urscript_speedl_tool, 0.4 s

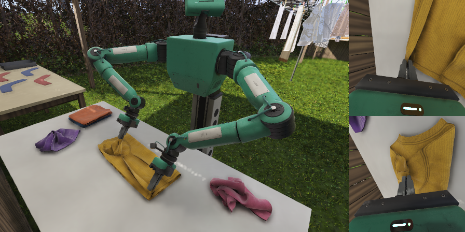R -275 590 798, -42 81 -40, 59 58 56, 2. L -77 618 496, -48 74 -47, 53 68 51, 4. Base. Camera 1461, 1 49 87, 100 -3 0

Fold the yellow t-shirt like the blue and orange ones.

speedl(in_tool([-0.001, 0.092, 0.015, 0.20, 0.00, 0.00]), a=5) # right
rq_move(255) # right
speedl(in_tool([0.001, 0.030, 0.005, 0.22, 0.00, 0.00]), a=5) # left
rq_move(255) # left
set_base([0.000, 0.000, 0.000])
